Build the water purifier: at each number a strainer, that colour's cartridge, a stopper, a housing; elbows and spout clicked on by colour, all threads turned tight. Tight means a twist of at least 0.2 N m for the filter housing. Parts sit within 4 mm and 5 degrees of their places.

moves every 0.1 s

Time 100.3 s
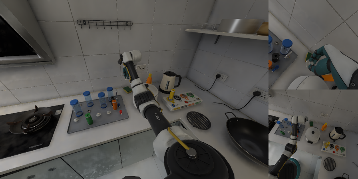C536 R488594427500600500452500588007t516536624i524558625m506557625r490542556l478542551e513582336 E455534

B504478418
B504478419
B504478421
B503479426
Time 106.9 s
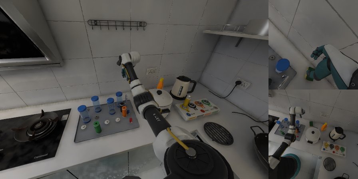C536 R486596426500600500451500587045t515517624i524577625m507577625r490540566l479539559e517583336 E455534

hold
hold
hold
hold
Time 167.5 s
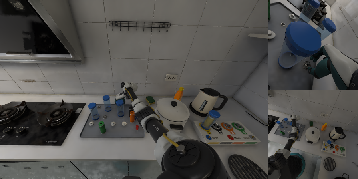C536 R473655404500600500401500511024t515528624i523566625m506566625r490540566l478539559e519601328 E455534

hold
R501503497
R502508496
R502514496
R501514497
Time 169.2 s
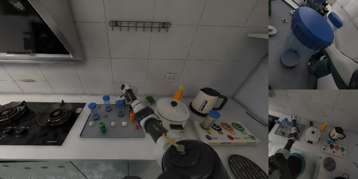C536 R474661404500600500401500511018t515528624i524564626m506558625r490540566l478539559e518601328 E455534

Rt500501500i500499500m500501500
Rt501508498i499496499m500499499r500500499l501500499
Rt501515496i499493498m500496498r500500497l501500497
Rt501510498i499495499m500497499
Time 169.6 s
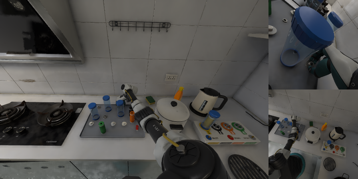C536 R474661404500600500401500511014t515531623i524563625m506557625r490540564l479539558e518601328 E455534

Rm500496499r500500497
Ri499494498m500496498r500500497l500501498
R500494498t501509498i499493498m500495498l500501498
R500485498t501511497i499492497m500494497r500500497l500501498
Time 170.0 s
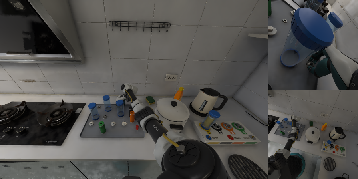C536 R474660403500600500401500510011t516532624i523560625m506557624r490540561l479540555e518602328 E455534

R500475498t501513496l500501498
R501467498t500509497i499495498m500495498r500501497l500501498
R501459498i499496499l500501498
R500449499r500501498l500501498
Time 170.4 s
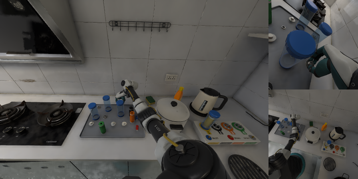C536 R474647403500600500401500511010t516533623i523560625m506556624r490541558l478541552e522602328 E455534

R499442498r500501498
R500438498
R501438498
R500439498t500510498m500494498r499501499
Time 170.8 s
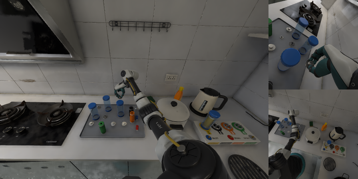C536 R474625403500600500401500511010t516533623i523560625m506556624r490542557l478542551e523598331 E455534

R500439499
R500439498t500511497i499495499
R500443498
R500449498t500512496m499494497
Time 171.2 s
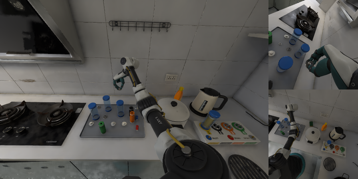C536 R474603403500600500401500511010t516533624i523560625m507556625r489542556l478542551e521589335 E455534

R500463498i499494498
R500481498m499493497
R500494498
Rt500512496
hold
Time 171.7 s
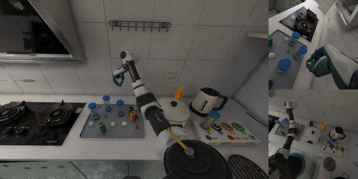C536 R474597403500600500401500510010t516533624i523560625m506556625r489542556l478542551e519584336 E455534

hold
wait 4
B499499497
B496497490
B491493478
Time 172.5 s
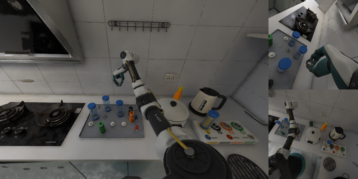C536 R474597403500600500401500510010t516533624i523560625m506556625r489542556l478542551e520584336 E455534

Rt499512496 B486489466
B481486454
B477484445
R500498497 B474481437
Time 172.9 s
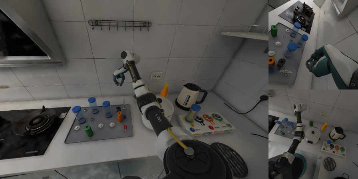C536 R475597403500600500401500510010t515533624i523560625m506556625r489542556l478542551e520584336 E455534

B471479430
Rt500513496m500493496 B469478425
B467477420
Ri499494498m500492496 B466477419
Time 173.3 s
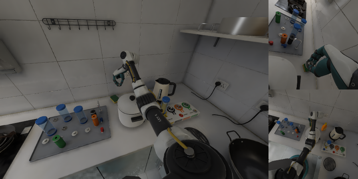C536 R474597403500600500401500510010t515533624i523560625m506556625r489542556l478542551e519584336 E455534

Rt500514495 B466477419
B467477421
B468478424
B471480431
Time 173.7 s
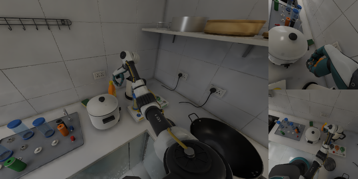C536 R474597403500600500401500510010t515533624i524560625m506556625r489542556l478542551e518584336 E455534

B474482437
B478484446
B482487456
B487490467
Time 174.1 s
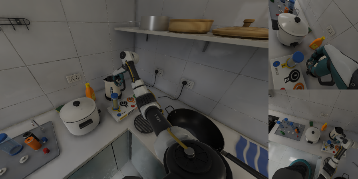C536 R473597403500600500401500510010t515533624i524560625m506556625r489542556l478542551e517584336 E455534

B492493479
B496497491
hold
hold
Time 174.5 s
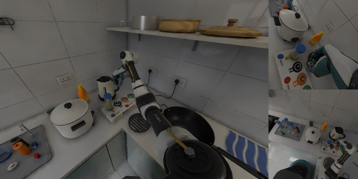C536 R473597403500600500401500510010t515533624i524560625m506556625r489542556l478542551e518584336 E455534

hold
hold
hold
hold
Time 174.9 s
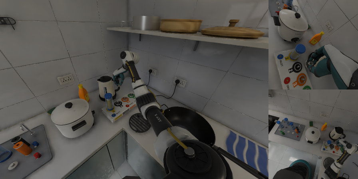C536 R474597403500600500401500511010t515533624i524560625m506556625r489542556l478542551e519584336 E455534

hold
hold
R498510499500501500500
R497523500
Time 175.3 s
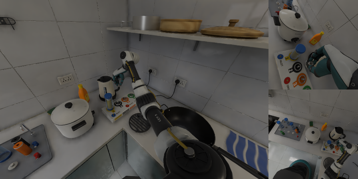C536 R474598404500600500401500511010t515533624i524560625m506556625r489542556l478542551e519585336 E455534

R494539501500502500500
R492547502500503500500
R491553503500503500500
R492553503501503500500
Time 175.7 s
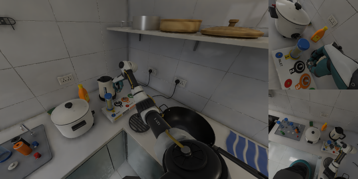C536 R471615405500600499401500514010t515533624i524560625m506556625r489542556l478542551e519592333 E455534

R492552502501503500500
R492550502501503500500
R493542501500503500500
R495531501
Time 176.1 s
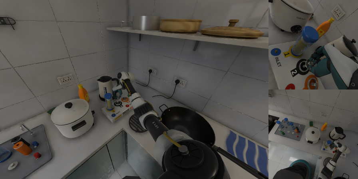C536 R468635406500600499402500518010t515533624i524560625m506556625r489542556l478542551e517597330 E455534

R498516500
hold
R500498498
hold
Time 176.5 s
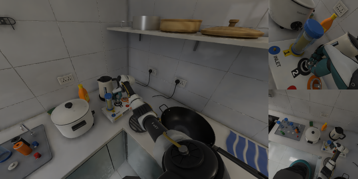C536 R467640407500600499402500519010t515533624i524560625m506556625r489542556l478542551e516598329 E455534

hold
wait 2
R500497499
hold
hold
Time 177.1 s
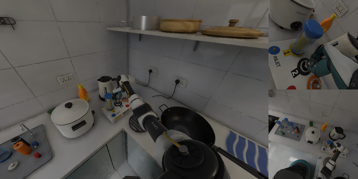C536 R467639407500600500402500519010t515533624i524560625m506556625r489542556l478542551e515597330 E455534

hold
R501502498t500513496m500491495
R501506498
R501510498
R501510499
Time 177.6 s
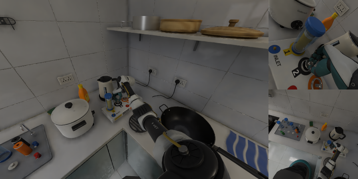C536 R468642407500600499402500519010t515533624i524559625m506556625r489542556l478542551e515598329 E455534

R500511499
R500511498
R500508498
hold
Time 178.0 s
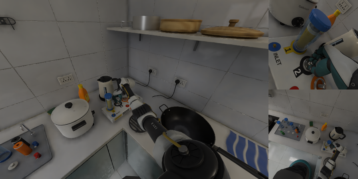C536 R468647407500600499402500519010t515533624i524559625m506556625r489542556l478542551e515598329 E455534

hold
hold
R500496498t500507498i500497499m500495498
R500496498t499500500i500499500m500499500
R500495498t500498500i500502500m500502500
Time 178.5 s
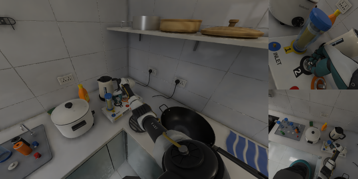C536 R468647407500600500402500519011t515532624i524559625m507556625r489542556l478542551e515598329 E455534

R500493498t500496500i500505500m500504500
R500483498t500490500i500512500m500515500r500499502l500499501
R501471498t500485500i500515500m500520500r501497503l500500503
R501456498t500490500i500511500m500515500r500498506l500499504
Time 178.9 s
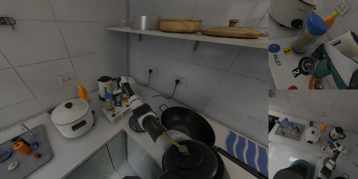C536 R468643407500600500402500519026t515525624i524567625m507565625r490542557l478541552e515597329 E455534

R501447498r500499504
R500441498r500500503l501498505
R500440498r500500502l501498503
R500439498r500500502l501499503
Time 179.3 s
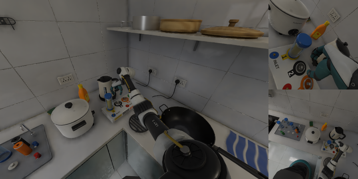C536 R468621407500600500402500519043t514518624i524575625m507576625r490540562l478539558e516593332 E455534

R500440498r500500502
R500446498r500500502l500500501
R500456498r500500502l500500501
R500473498
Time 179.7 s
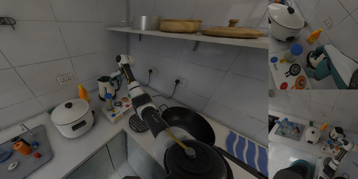C536 R468601407500600500402500519043t514518624i524575625m507576625r490540565l478539559e513584336 E455534

hold
hold
hold
hold
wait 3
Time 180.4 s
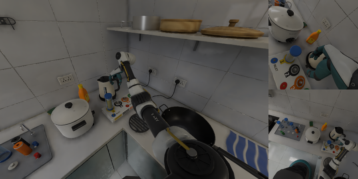C536 R468599407500600500402500519043t514518624i524575625m507576625r490540566l478539560e512582336 E455534

B501502503
B502508513
B504518528
B506527543
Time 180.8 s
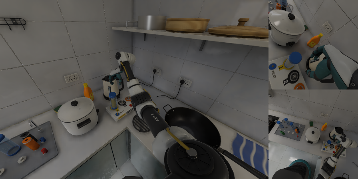C536 R467599406500600499402500519043t514518624i524575625m507576625r490540566l478539560e513582335 E455534

R495497495 B507535555
B508541564
B509546572
B509547575
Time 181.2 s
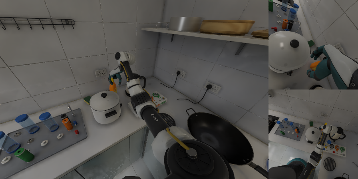C536 R467599406500600499402500518043t514518624i524575625m507576625r490540566l478539560e517582336 E455534

B509548576
B509546573
B508542566
B507537558
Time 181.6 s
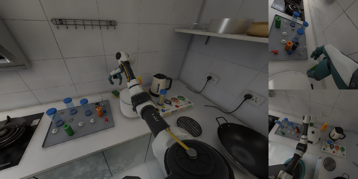C536 R468599407501600499402501518043t514518624i524575625m507576625r490540566l478539560e518582337 E455534

B506530547
B504520533
B502511518
hold
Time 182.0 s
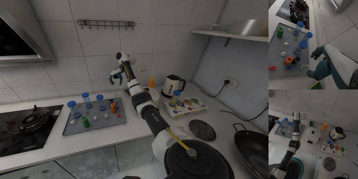C535 R469599407501600500402501519043t514518624i524575625m507576625r490540566l478539560e515582337 E455534

hold
hold
hold
hold
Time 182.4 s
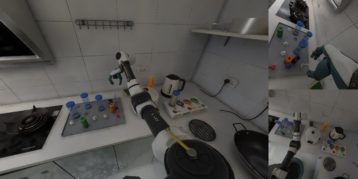C536 R468599407500600499402500519043t514518624i524575625m507576625r490540566l478539560e512582336 E455534

hold
hold
hold
hold
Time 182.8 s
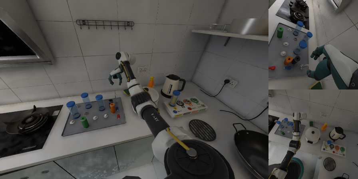C536 R468599407500600500402500519043t514518624i524575625m507576625r490540566l478539560e512582336 E455534

hold
hold
R494511496
R488525494
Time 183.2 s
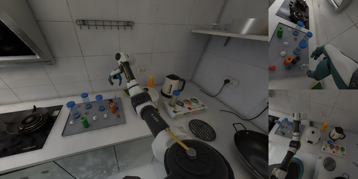C536 R467601406500600499402500519043t514518624i524575625m507576625r490540566l478539560e512583336 E455534

R482543492
R478550491500501500500
R476556490
R476554490501501500500
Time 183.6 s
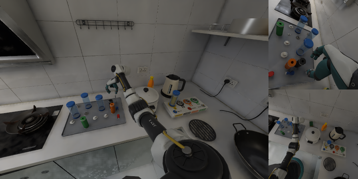C536 R458621404500600499402501519043t514518624i524575625m507576625r490540566l478539560e510592331 E455534

R480546492
R484534493
R492518496
R497506497
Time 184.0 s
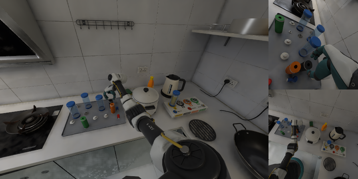C536 R453633402501600500402501520043t514518624i524575625m507576625r490540566l478539560e507597327 E455534

hold
hold
R500505497
R500513497
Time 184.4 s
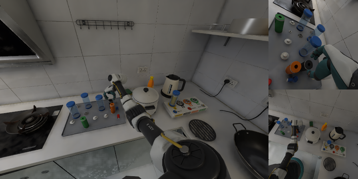C536 R453635402500600500402500520043t514518624i524575625m507576625r490540566l478539560e507597327 E455534

R500520497
R500519498
R500513498
hold
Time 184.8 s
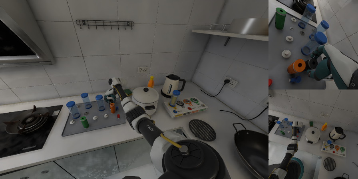C536 R453642402500600500402500520043t514518624i524575625m507576625r490540566l478539560e507599326 E455534

hold
hold
Rt501505500i500496500m500496500
hold
Ri500496500m500496500
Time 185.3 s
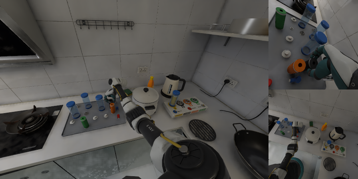C536 R453642402500600500402500520036t515522624i524572625m507573625r490540566l478539560e507599326 E455534

Rt500503500i500496500m500496500
Rt500503500i500496500m500496500
Rt500503500i500496500m500496500
Rt500499500i500496500m500501500
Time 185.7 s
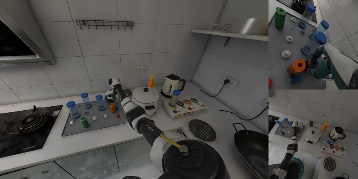C536 R453642402500600500402500520031t515523624i524568625m507569625r490540566l478539560e507599326 E455534

Rt500503500i499499500m500499500
Rt501514497i499495499m499494498r500501498l501500498
Rt502523494i498491498m499489497r500500497
Rt501518495i499492498m499492497l501500497
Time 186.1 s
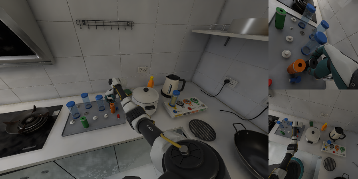C536 R453642402500600500402500520028t516525624i524568625m506569625r490540563l479539558e507599326 E455534

Ri499491497m500491497r500500497
R500496498t501517495i499490497m500490497r500500497l501500497
R500488498t501518495
R500479498r500500497l500500498
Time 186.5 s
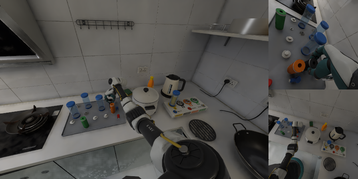C536 R453640401500600500402500520028t515525624i524567625m506568625r490540560l479539555e507599326 E455534

R500470499t501519495l500500498
R500464499t501521494i499490497m500490496r500501497l500500498
R500453499t501523493i498489497m500488496l500501498
R501445498t502525493i498488497
